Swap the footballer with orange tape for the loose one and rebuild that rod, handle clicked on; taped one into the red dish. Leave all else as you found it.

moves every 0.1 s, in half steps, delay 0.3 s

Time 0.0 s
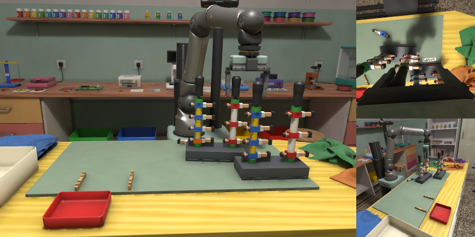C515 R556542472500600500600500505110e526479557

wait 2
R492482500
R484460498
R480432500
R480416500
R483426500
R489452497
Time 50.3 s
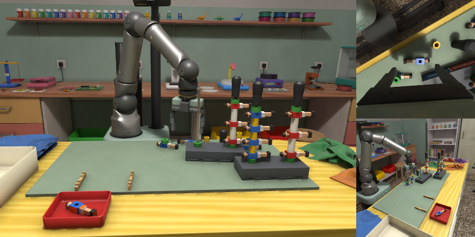C515 R510582499499600500593501463103e456480556

hold
R500512500
R499528499
R500544497
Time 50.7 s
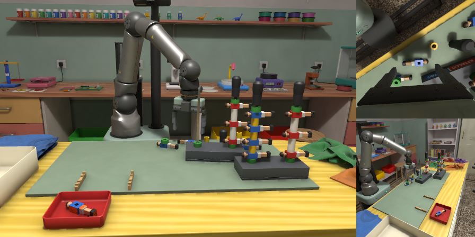C515 R511582500500600500591500459103e456480557

R499552499
R499544501
R501526504
R501512504
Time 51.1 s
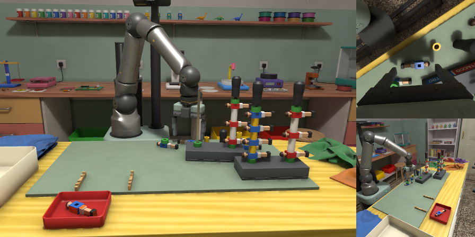C515 R511590500500600500591500460103e458481554

hold
R500500500
hold
R500500500500500500460
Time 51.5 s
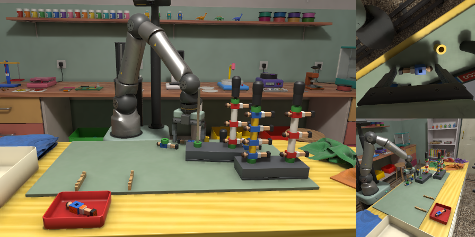C515 R511595500500600500591500460103e460483552

R500500500500500500460
R500500500500500500460
R500500500500500500490
R500498500500500500490
R499484499500500500490
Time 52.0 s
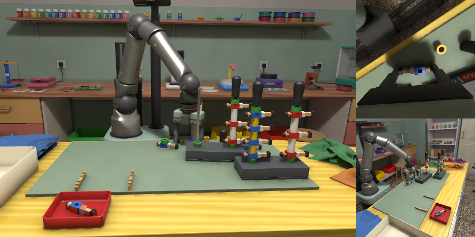C515 R511595500500600500591500460088e460483552

R496468496500498500500
R485462487501494499500
R469464474501490499500
R449460460500484500500
R435460448500480500500
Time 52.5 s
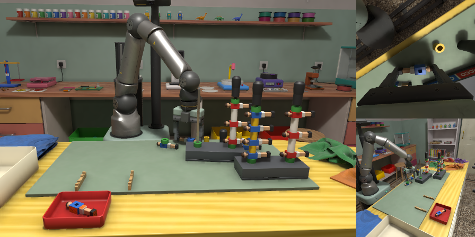C515 R511591500500600500592500460088e459482553

R428476441501480501500
R428498444500482500500
R435526460499484501500
R445548475499488501500
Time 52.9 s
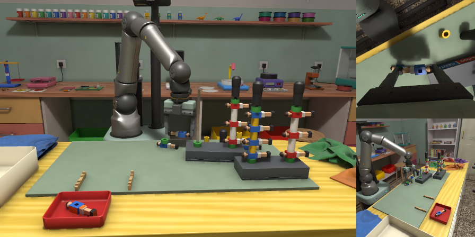C515 R502584493501600500595500469088e453480555

R465552487499492501500
R480542497
R493528501
R497520500
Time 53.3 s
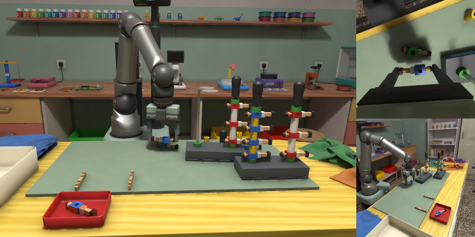C515 R486587482500600500599500483088e451481550

R500510500
hold
hold
hold
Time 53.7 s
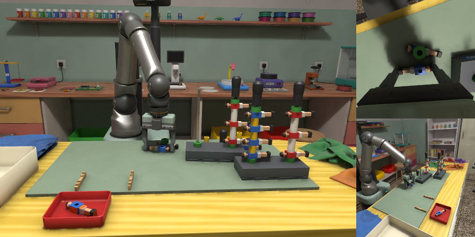C515 R483594482500600500599500485088e452482547

R500500500500500500515
hold
hold
hold
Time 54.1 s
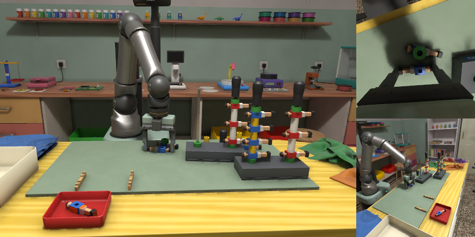C515 R483595482500600500599500484093e452482547

R501498501507500499500
R501496501518500496500
R500496503534500495500
R501496504550500493500
R501498504561500491500
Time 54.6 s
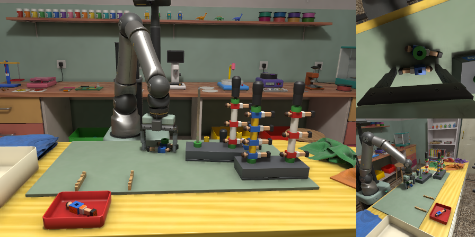C515 R484595482500600502599500484103e452483547

R500498506565500489500
R500498506565500489500
R500498503564500491500
R501500501555500491500
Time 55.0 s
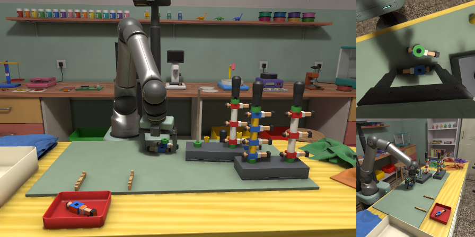C515 R484594483505593536599500485103e453490532

R501502501541500493500
R499502501524500496500
R499502501510500499500
hold
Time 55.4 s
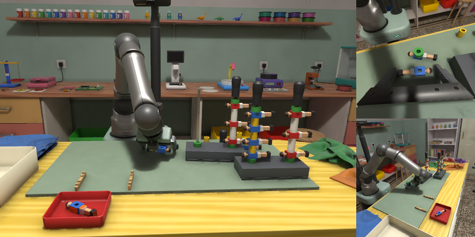C515 R484593483512566574599500485103e453505512

hold
hold
R500500500500500500460
R500500500500500500460
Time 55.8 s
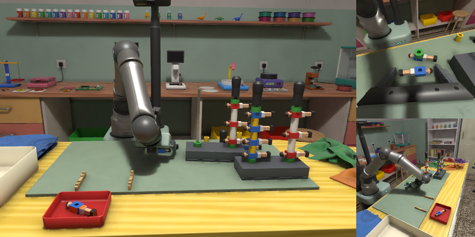C515 R484593484513557581599500485103e452510508

R500500500500500500460
R500500500500500500490
R500492500500500500490
R500474500500500500490
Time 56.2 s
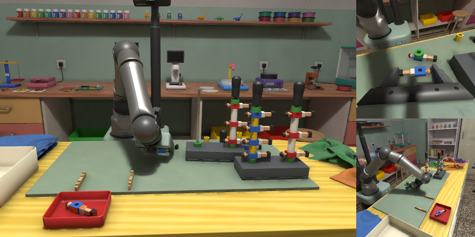C515 R484593484513557581599500485088e452510508

R497454503497492500500
R490442507494478500500
R483438511490462501500
R476440515487446501500
